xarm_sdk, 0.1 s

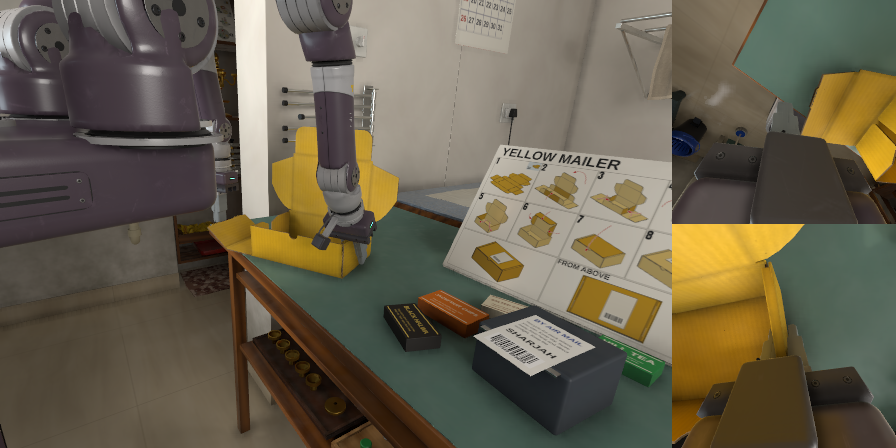R 504 -106 23, 48 13 -87, 26 -97 0, 14. L 405 281 46, 0 0 -100, 25 -97 0, 0. Base. Camera -98 -565 328, 72 63 -30, 67 -75 4
right.set_servo_cartesian([503.9, -105.5, 23.4, -179.9, -30.0, 14.8])
right.set_gripper_position(124)
left.set_servo_cartesian([404.5, 281.2, 45.7, 180.0, 0.1, 14.3])
left.set_gripper_position(0)
base.move(0.0, 0.0, 0.0)

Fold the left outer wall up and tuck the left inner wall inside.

right.set_servo_cartesian([504.7, -107.2, 14.6, -179.8, -31.1, 14.7])
right.set_gripper_position(99)
left.set_servo_cartesian([406.9, 276.2, 20.5, 180.3, -0.1, 14.5])
left.set_gripper_position(3)
